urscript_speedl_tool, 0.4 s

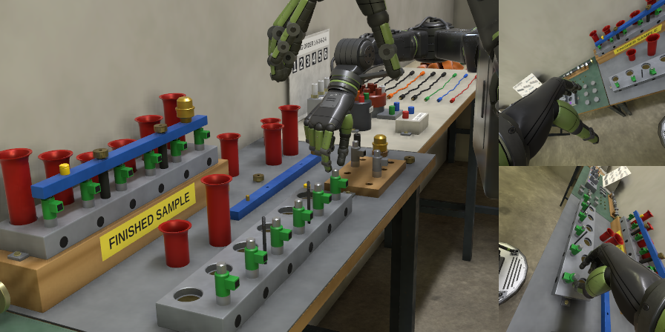R 150 403 1257, 2 100 -2, -64 0 -77, 17, tips 15 25 124, 15 69 125, 6 44 73, -10 41 65, -21 39 59. L 89 123 717, 0 100 0, 97 0 -24, 96, tips 15 12 123, 21 -106 124, 4 -106 125, -13 -107 122, -28 -104 102. Base. Camera 519, -1 30 95, 100 4 0

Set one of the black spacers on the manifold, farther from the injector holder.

speedl(in_tool([0.000, -0.001, -0.012, 0.00, 0.00, 0.00]), a=5) # right
rq_move(213) # right
set_thumb([0.000, 0.000, 0.000]) # right
set_index([0.000, 0.000, 0.000]) # right
set_middle([0.000, -0.003, 0.002]) # right
set_ring([0.000, 0.000, 0.003]) # right
set_little([-0.001, 0.000, 0.002]) # right
speedl(in_tool([0.000, 0.000, 0.000, 0.00, 0.00, 0.00]), a=5) # left
rq_move(0) # left
set_thumb([0.000, 0.000, 0.000]) # left
set_index([0.000, 0.000, 0.000]) # left
set_middle([0.000, 0.000, 0.000]) # left
set_ring([0.000, 0.000, 0.000]) # left
set_little([0.000, 0.000, 0.000]) # left
set_base([0.000, 0.000, 0.000])
